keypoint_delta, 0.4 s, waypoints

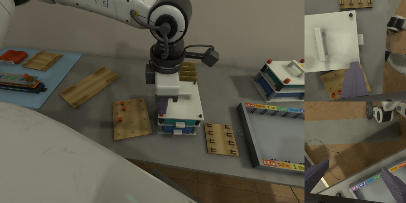R 498 277 -51, 0 100 0, -69 0 72, 128. L 31 354 250, 0 100 1, -1 1 -100, 0. Base. Head 29 52. Camera 496, 0 78 62, 100 0 0

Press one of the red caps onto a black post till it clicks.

R500500501500501499500501499 L500518500499500500499500500 B500500500
